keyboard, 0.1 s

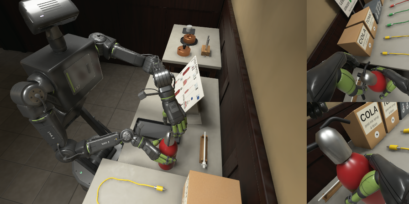R 86 824 455, 85 42 31, 34 -1 -94, 96, tips 15 -13 122, 21 114 120, 4 102 125, -12 103 121, -28 102 104. L 78 639 450, 0 100 1, -50 0 87, 60, tips 15 -9 124, 21 -85 126, 4 -84 125, -12 -85 122, -27 -87 109. Base. Camera 966, 1 72 69, 100 -1 0

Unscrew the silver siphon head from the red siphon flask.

R> middle 0 -1 0 little 0 3 -3
